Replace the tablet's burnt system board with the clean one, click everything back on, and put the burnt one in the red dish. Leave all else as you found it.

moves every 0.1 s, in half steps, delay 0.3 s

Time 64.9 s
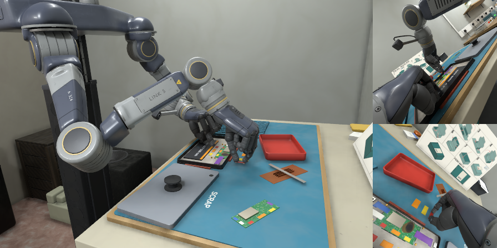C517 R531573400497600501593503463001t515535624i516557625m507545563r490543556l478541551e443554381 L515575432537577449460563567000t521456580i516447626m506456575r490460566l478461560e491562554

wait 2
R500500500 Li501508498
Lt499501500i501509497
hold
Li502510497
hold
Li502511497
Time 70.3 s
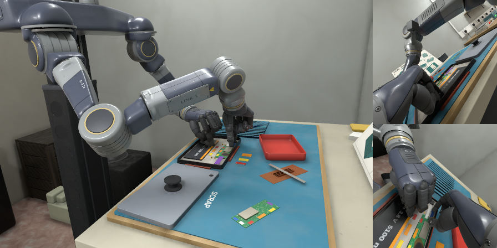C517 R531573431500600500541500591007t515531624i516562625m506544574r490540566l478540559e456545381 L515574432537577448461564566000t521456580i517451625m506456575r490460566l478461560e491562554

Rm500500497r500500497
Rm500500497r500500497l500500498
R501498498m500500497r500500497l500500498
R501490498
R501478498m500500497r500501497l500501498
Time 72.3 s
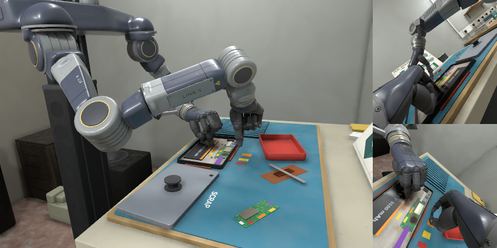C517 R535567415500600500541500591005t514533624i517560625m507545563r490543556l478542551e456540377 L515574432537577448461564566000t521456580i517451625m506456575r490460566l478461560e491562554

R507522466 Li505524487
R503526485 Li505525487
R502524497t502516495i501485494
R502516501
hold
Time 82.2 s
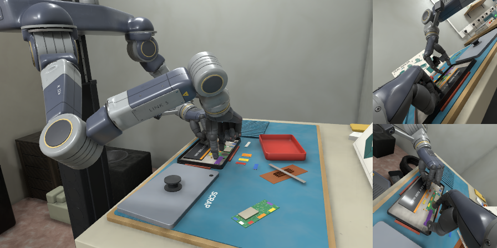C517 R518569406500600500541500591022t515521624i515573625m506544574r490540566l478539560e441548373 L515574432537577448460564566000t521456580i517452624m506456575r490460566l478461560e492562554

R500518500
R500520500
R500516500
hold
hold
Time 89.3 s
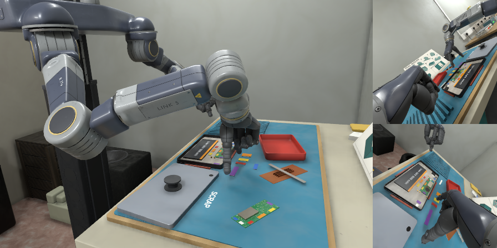C517 R525569391500600500541500591070t515489623i515606624m506544574r490540566l478539559e445541370 L517559462532579447460561568000t521456580i517453624m506456575r490460566l478461560e485534586

R499494556503500500500t500511501i499489501
R499500580t500511500i500486495e505516514
R499502593503500500500t500509495i500487488e508516516
R498502595504500498500t500511489i501487483e510518520
R499506583t501512483i501490488
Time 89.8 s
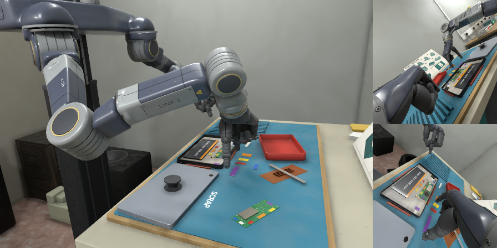C517 R525568398500600501541499591057t515498625i515595625m506544574r490540566l478539559e446542372 L517559462532579447460561568000t521456580i517453624m506456575r490460566l478461560e485534586

R499512566501500498500t501510486i501497494
R498524540t501507492i501497498
R497532518t500503498i500497500
R498522506i500499500
Rt500504499i500497499m500500499r500500499l501500499
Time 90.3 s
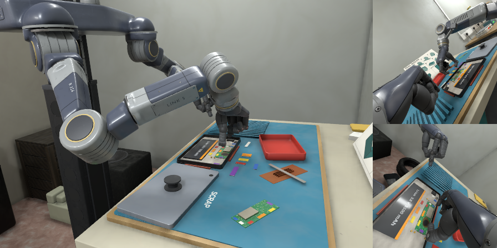C517 R525570421501600503541497591029t516515609i516576608m506544574r490540566l478539559e448547377 L517559462532579447460561568000t521456580i517453624m506456575r490460566l478461560e485534586

R498500499t500501500i500498500m500500501r500500501l501500500
Rt500504499i501495499m500500498r500500499l500500499
Rt500501500i500499500m500500501r500500501l500500501
Rt500499500i500502500
R497504500t500498500m500500501
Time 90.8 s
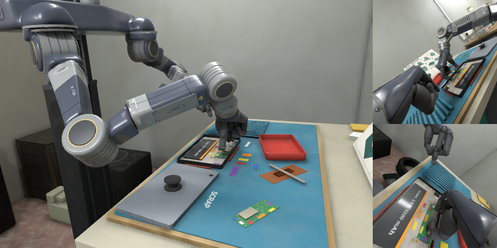C517 R525574424501600503541497591023t516521606i517573607m506544574r490540566l479539559e447550378 L517559462532579447460561568000t521456580i517453624m506456575r490460566l478461560e485534585

R497514500t500499500
R498518499
R498516499
R498510499
hold
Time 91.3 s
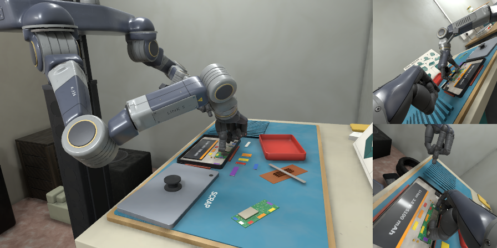C517 R525576424501600503541497591023t516520606i517573607m506544574r490540566l479539560e447550379 L517559462532579447460561568000t521456580i517453624m506456575r490460566l478461560e485534585

L498500499
Rt501499502
hold
Rt501504501i500496500
Ri500496501
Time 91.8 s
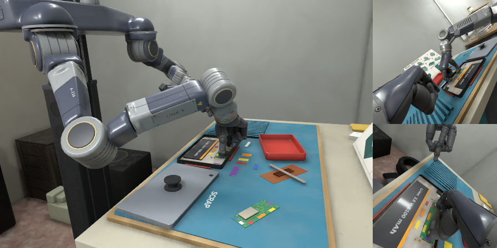C517 R525578423501600503541497591023t516521605i517574607m506544574r490540566l479539560e446551379 L517559462532579447460562568000t521456580i517453624m506456575r490460566l478461560e485534585

Ri501496501
Rt500500501i500496501
Rt500498501i500495501
Rt500500501i500498499r500500499
Rt501506499i501495498m500500498r500500497l500500498
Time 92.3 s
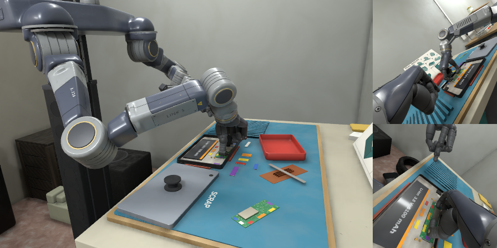C517 R525578423501600503541497591018t517524606i517569607m506544574r490540566l479539560e446551379 L517559462532579447460562568000t521456580i517453624m506456575r490460566l478461560e485534585

Rt501511497i502492496m500500497l501500497
Rt501511497i502489495m500500497r500500497
Rt501512497i502487495m500500497r500500497l501501497
R497500500m500500497r500500497
R497494500m500500497r500500497l500500498
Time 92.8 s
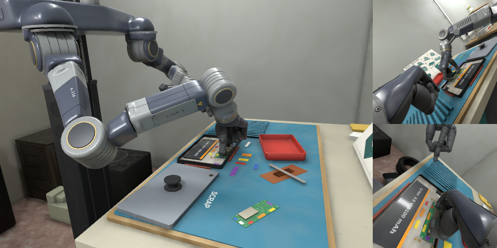C517 R525578423501600503541497591017t517524606i518569608m506544572r490540564l479539558e446551379 L517559462532579447460561568000t521456580i517453624m506456575r490460566l478461560e485534585

R499484502t501512496m500500497r500500497l500500498
R497474500
R497478500m500500497r500501497l500501498
R497490500
Rm500500497l500501498
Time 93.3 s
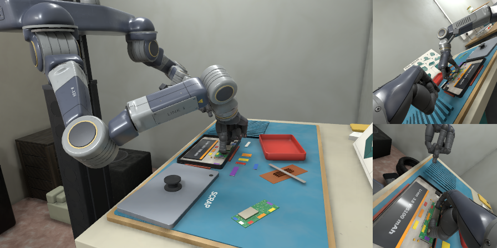C517 R525575423501600503541497591017t517524607i517568608m506544567r490540559l479540554e447550379 L517559462532579447459561568000t521456580i517453624m506456575r490460566l478461560e485534585

hold
Rm500501498r500501499l500501499
R497496493500502500500
R497490480500506500500
R499488457501512498500r499501499e485494484
R499494430501520498500e472496480
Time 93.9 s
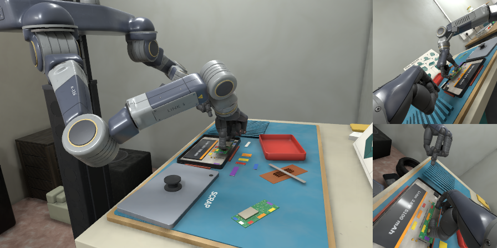C517 R525574423501600503541497591017t517524607i517568608m506544563r490541557l478541551e447549378 L517559462532579447460561568000t521456580i517453624m506456575r490460566l478461560e485534585

R497500409500528500500e467500481
R497500402500530500500e467500481
R497498399500530500500
R498498397499530502500
R497500402499530502500
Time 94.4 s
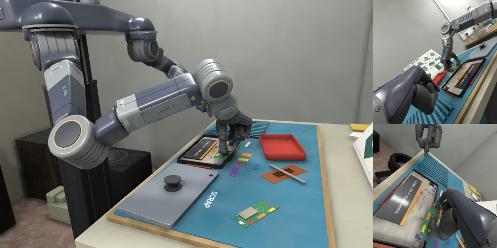C517 R525572408502600503554496584018t517524607i517568608m506545563r490542556l478542551e442549375 L517559462532579447460562568000t521456580i517453624m506456575r490460566l478461560e485534585

R497500409498528499500
R498506424498524499500
R497516449500516500500
R499522474500508500500
R499524492e493502500
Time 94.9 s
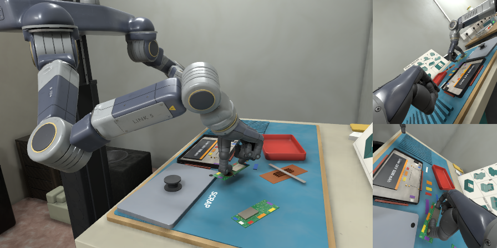C517 R525572381503600503576496565018t517524607i517568608m506545563r490542556l478542551e435548371 L517559462532579447460561568000t521456580i517453624m506456575r490460566l478461560e485534585

R498518499
R499508502498500499500
hold
hold
hold
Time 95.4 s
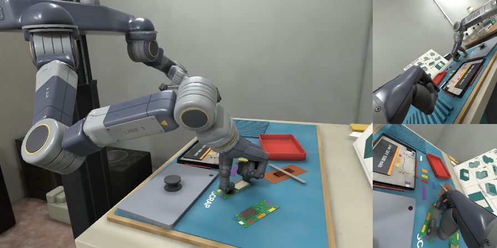C517 R525578373503600502581497559018t517524607i517568608m506545563r490542556l478542551e432549370 L517559462532579447460561568000t521456580i517453624m506456575r490460566l478461560e485534585

hold
Rt500509497i501490496
Rt500503499i500497499
Rt500499500i500501500
Rt500497500i500502500
Rt500496500i500504500
R497498500t500495500i500505500
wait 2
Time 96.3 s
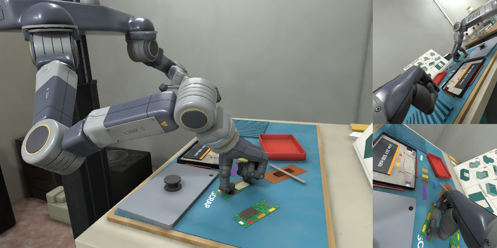C517 R525578373503600502581497559019t517523607i517569609m506545563r490542556l478542551e432549371 L517559462532579447460561568000t521456580i517453624m506456575r490460566l478461560e485534585

Rt500501500i500502500m500499503r500499502l500499501
R499488502
R499478502l500500501
R497482500i500500499m500500504r500498503l501498503
Rm500500506r501498503
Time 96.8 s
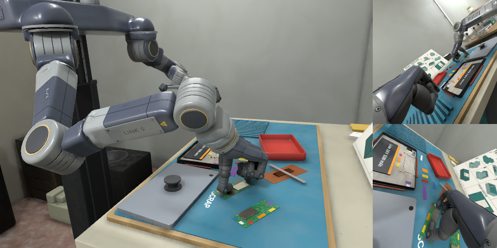C517 R525578373503600502581497559026t517518607i517574609m506544563r490542556l478542551e432549370 L517559462532579447460561568000t521456580i517453624m506456575r490460566l478461560e485534585

Ri500499500m500500506r500499506l501499505
Rm500500505
R500498500i499499500m500500503r500501505l500500504
R499488494t500503499i500497498m500500501r500501502
R499480484t500501500i500499500m500500501r500500502
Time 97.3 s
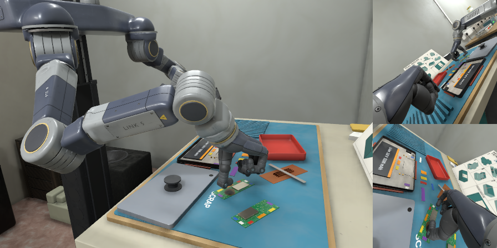C517 R525575373503600502581496559025t517520607i517575608m506544571r490539561l478539555e433548370 L517559462532579447460561568000t521456580i517453624m506456575r490460566l478461560e485534585

R499486467
R499494450t500499500
R498498432
R497498422500502500500
R498498427
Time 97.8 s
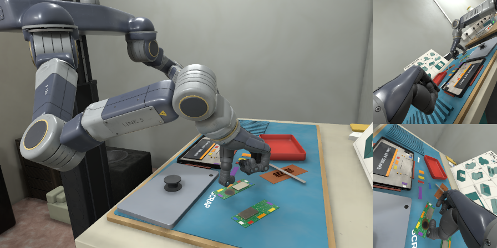C517 R525572369503600502581496559022t517521606i517573608m506543574r490540566l478539559e434546368 L517559462532579447460561568000t521456580i517453624m506456575r490460566l478461560e485534585

R498500444
R497510466
R498518482
R497512493
R498502499
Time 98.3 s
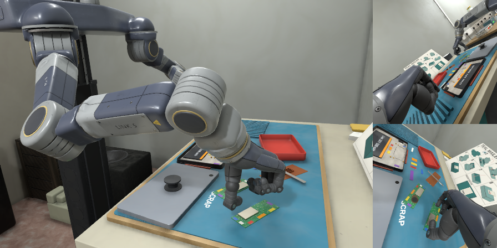C517 R525572350503600502581496558023t517520606i517573608m506543574r490540566l478539559e438539365 L517559462532579447460561568000t521456580i517453624m506456575r490460566l478461560e485534585

hold
hold
R499508502
R499518502500502500500
R499518502
R499512502
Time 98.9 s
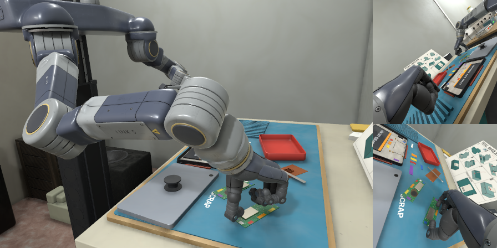C517 R525575348503600502581496558023t517520606i517573608m506543574r490540566l478539559e438538365 L517559462532579447460561568000t521456580i517453624m506456575r490460566l478461560e485534585

R499506502
hold
Ri500500499
hold
Rt500504501i500496500
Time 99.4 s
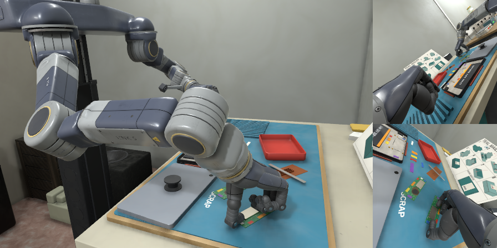C517 R525578348503600502582496557023t517520606i517573608m506543574r490540566l478539559e438540366 L517559462532579447460562568000t521456580i517453624m506456575r490460566l478461560e485534585

hold
Rt500504501i500496501
Ri500498500
R496506502t501502501i500501500
Rt500500501i500499500
Rt501501500i501495499m500500499r500500499l501500499
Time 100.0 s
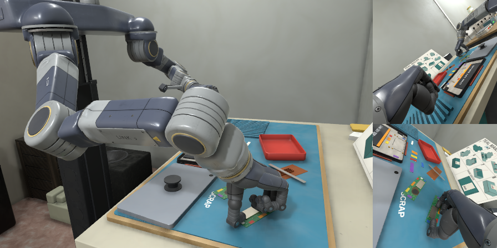C517 R525578348503600502582497557018t516524606i517569608m506543574r490540566l478539559e438540366 L517559462532579447460562568000t521456580i517453624m506456575r490460566l478461560e485534585

Rm500500497r500500498l501500498
Rt501502500i501494499r500500497
Rt501503499i501494498m500500497r500500497l500501498
R497504500t501504499i501493498m500500497l500501498
R497496500t501505499m500500497r500501498l500501498
R496486502e497490493
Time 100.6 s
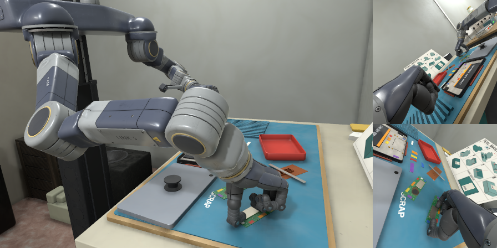C517 R525578348503600502582497557017t516524606i517569608m506543571r490540564l479539558e438540366 L517559462532579447460561568000t521456580i517453624m506456575r490460566l478461560e485534585

R497474500t500507498i501491497m500500498r500501498l500500498
R497470500
R498480503t500509497i501490496m500501498r500501498l500500498
hold
Rt501510496i502489495m500501498r500501498l500501499
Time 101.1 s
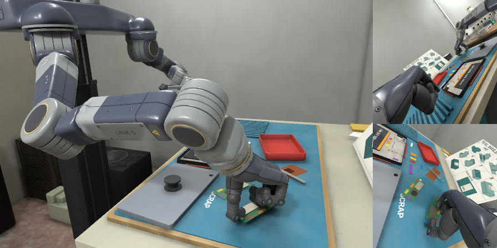C517 R525575348503600502582497557017t517524607i517568608m506544568r490541561l478540555e438538365 L517559462532579447460561568000t521456580i517453624m506456575r490460566l478461560e485534585

hold
R499498502500502500500t500512496i502488495m500500498r500501498l500501499
R499494512500512500500
R498492526500524500500t500513495i502487494r499501498l500501499
R497496542500540500500
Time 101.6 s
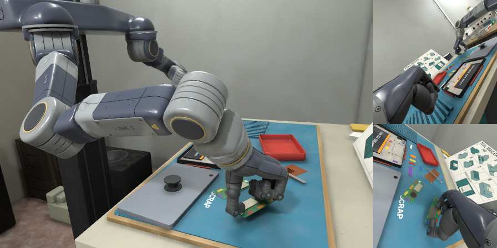C517 R525573348503600502582497557018t517524607i517568608m506545565r490542559l478541553e438537365 L517559462532579447460561568000t521456580i517453624m506456575r490460566l478461560e485534585

R496498556500554500500
R498498565500560500500
R499498566500562500500
R499498566500562500500e487534525
R500498564500562500500
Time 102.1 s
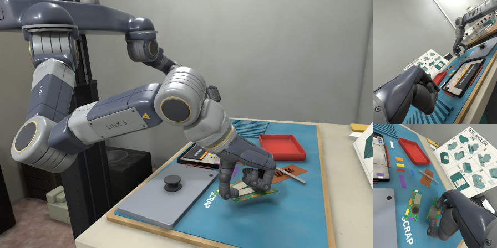C517 R524573358503600501597497525017t517524607i517568608m506545564r489543557l478542552e430546368 L517559462532579447460561568000t521456580i517453624m506456575r490460566l478461560e485534585

R500498564500562500500
R499498563500564500500
R499498563500564500500m500501499r500500499l501500499
R499498563500562500500
R499500563500562500500e563496528
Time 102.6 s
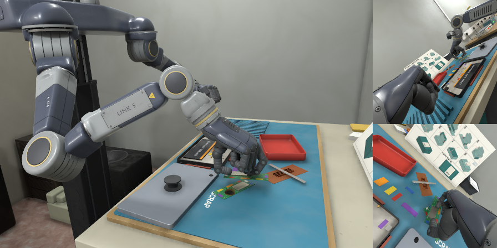C517 R525572376503600499594497466017t517524607i517568608m506545564r489543557l478542552e428556376 L517559462532579447460561568000t521456580i517453624m506456575r490460566l478461560e485534585

R500500562500564500500e571490532
R500498562500564500500e578488539
R498498560500560500500e573486545
R498498540500540500500
R498500520500522500500
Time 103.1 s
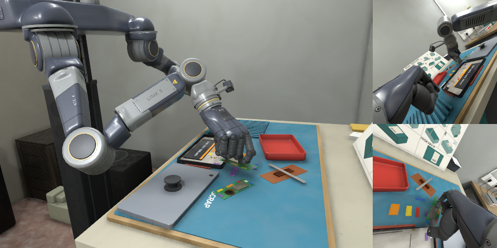C517 R525572394502600497558496419018t517524607i517568608m506546563r490543556l478542551e443558385 L517559462532579447460561568000t521456580i517453624m506456575r490460566l478461560e485534585

R505492516501512498500e519508536
R512484518502508494500e515536582
R499500512500512500500e500552613
R486512505498514506500e493538599
R490508507498512503500e497518569
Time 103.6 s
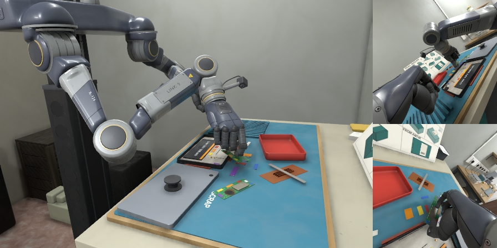C517 R526571403503600497532496405018t517524607i517568608m506546563r490543556l478542551e455557395 L517559462532579447460561568000t521456580i517453624m506456575r490460566l478461560e485534585

R496502509500512500500e504508552
R499500509500512500500e508502547
R497498510500512500500e506500546
R498498520498522499500e511494570
R498498533498534499500e517484599
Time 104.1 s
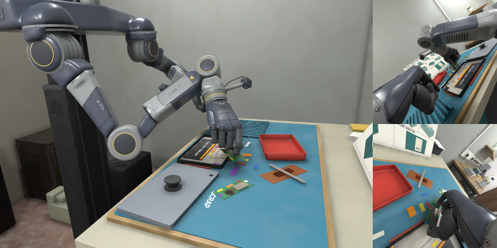C517 R525572406501600497520497402018t517524607i517568608m506546563r490543556l478542551e455565418 L517559462532579447460561568000t521456580i517453624m506456575r490460566l478461560e485534585

R500498542500540500500e519472610
R498500548500548500500e521456614
R497500552500554500500e523436615
R498504548500546500500e519438590
R497508535499532502500e513454554
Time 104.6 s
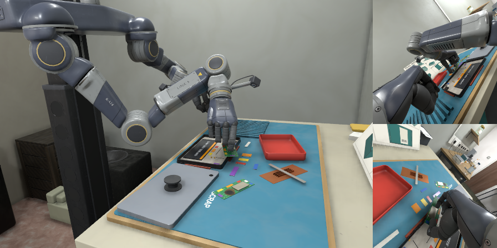C517 R525572415500600497486497401018t517524607i517568608m506546563r490543556l478542551e460559447 L517559462532579447459561568000t521456580i517453624m506456575r490460566l478461560e485534585

R496506516499518502500e508474526
hold
R497500498501502498500
hold
hold
